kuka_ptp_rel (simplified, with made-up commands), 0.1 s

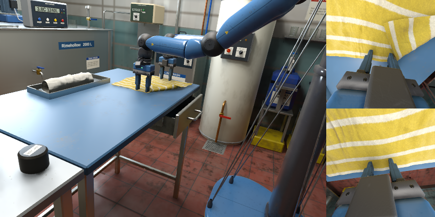R joints -9 43 44 0 -88 -82, 663 -121 874, 0 0 -100, 100 1 0, 45. L joints -4 40 51 0 -90 -85, 656 173 874, 1 0 -100, -100 -2 -1, 45. Torso joints 720. Base. Camera 136 1099 1194, 37 -85 -37, -90 -43 10

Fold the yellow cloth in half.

R: PTP_REL {A1 -0.03, A2 -0.09, A3 0.10, A4 -0.05, A5 0.08, A6 0.02}
L: PTP_REL {A1 -0.10, A2 -0.07, A3 0.14, A4 -0.16, A5 -0.07, A6 0.10}
L: GRIP(44.8)
